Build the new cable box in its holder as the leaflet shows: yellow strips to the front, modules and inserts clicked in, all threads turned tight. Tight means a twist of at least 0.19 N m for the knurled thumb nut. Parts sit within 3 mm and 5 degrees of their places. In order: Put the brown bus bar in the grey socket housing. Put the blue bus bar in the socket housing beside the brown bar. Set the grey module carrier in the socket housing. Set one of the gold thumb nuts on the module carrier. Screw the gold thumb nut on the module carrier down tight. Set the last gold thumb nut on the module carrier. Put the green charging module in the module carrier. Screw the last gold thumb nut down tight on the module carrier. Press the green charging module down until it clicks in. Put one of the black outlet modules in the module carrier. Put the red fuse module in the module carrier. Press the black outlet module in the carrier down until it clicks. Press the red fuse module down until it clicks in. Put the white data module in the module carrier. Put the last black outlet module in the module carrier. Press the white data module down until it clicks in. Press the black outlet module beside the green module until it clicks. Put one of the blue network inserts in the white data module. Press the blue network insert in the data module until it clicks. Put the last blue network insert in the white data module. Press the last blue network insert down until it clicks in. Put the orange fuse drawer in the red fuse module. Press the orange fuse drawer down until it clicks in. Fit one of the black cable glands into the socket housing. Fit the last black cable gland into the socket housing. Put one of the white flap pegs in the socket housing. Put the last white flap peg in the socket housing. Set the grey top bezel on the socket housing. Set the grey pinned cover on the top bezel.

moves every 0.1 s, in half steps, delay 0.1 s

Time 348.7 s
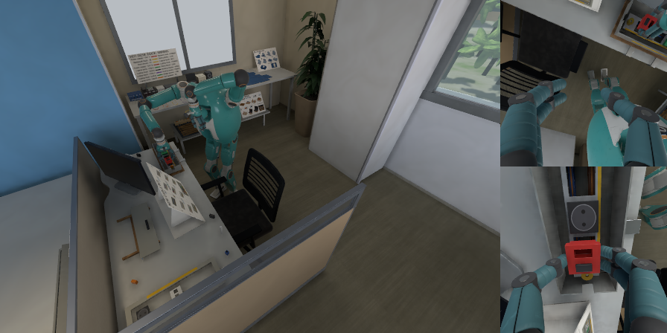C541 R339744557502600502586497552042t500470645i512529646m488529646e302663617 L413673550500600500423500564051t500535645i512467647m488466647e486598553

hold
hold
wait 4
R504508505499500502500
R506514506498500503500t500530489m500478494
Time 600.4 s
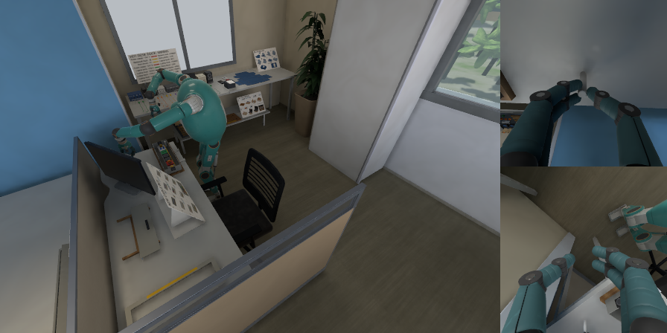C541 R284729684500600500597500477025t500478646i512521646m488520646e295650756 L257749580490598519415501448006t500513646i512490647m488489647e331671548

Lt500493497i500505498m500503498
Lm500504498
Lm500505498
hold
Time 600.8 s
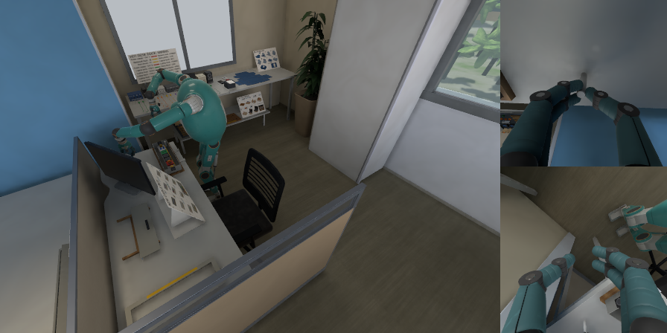C541 R284729684500600500597500477025t500478646i512521646m488520646e295650756 L257749580490598519415501448003t500510645i512491646m488489646e331671548

hold
L500474500
L500446500
L500422500500504500500
L510416499500510500500
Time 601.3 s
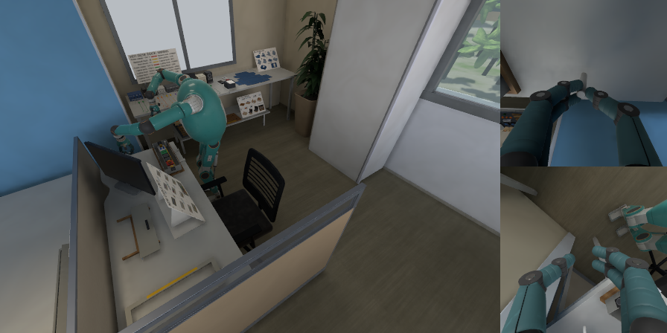C541 R284729684500600500597500477025t500478646i512521646m488520646e295650756 L257741580490598519414501448003t500510645i512491646m488489646e331668546

L540432498500524500500
L574456493501538498500e544464449
L595478489501548498500
L600494488501556498500t500493498i500505499m500506498
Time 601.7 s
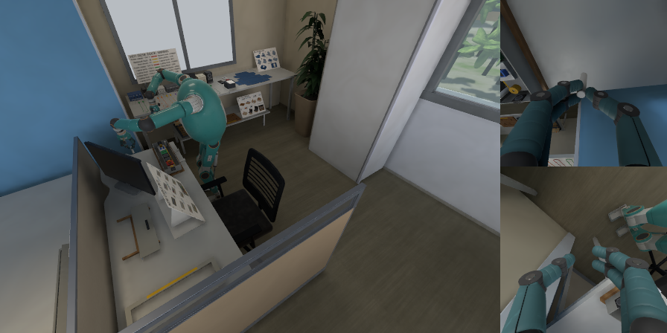C541 R283729684500600500597500477025t500478646i512521646m488520646e295650756 L268728579494598520405501468003t500510645i512491646m488489646e337659538

L606504486502560497500t500493497i500506498
L604500482501560498500t500492497m500507498
L603500480501560498500
L602502477501560498500
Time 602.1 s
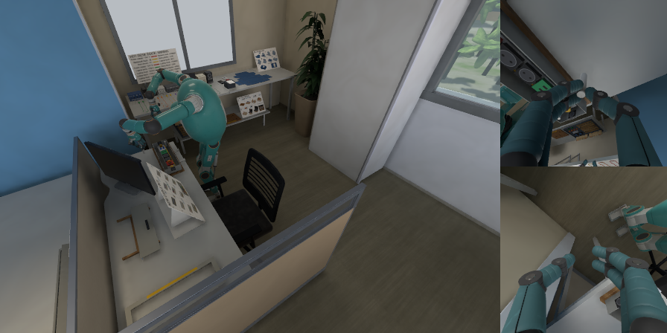C541 R283729684500600500597500477025t500478646i512521646m488520646e295650756 L292728575504598521401501513003t500510645i512491647m488489646e351656527

L601500474501560498500m500507497
L601500471501560498500
L602500470501560498500
L601500467501560498500
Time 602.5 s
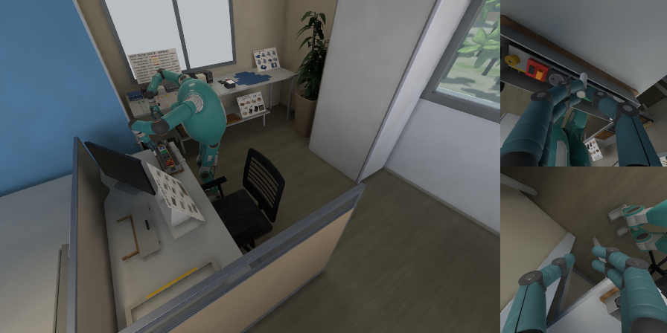C541 R284729684500600500597500477025t500478646i512521646m488520646e295650756 L315728569513598518417501556003t500510645i512492647m488489646e366653519

L599502463501560498500
L598502461502558497500
L597500458502558497500t500494497i500505498m500506497
L596500457501558498500t500495498i500504499m500505498
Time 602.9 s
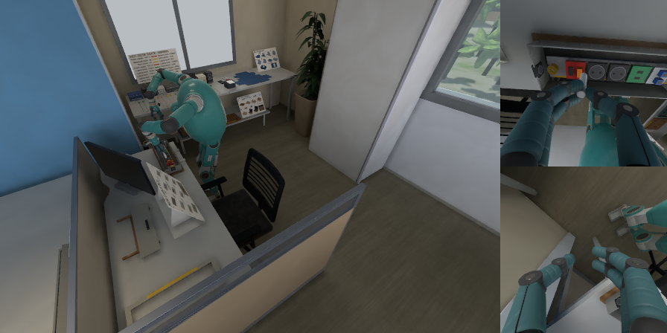C541 R284729684500600500597500477025t500478646i512521646m488520646e295650756 L337728560521597511450500587003t500510645i512492647m488489646e382649515

L594504456500556500500
L582514460501548498500
L551536472501532498500
L518554490500516500500
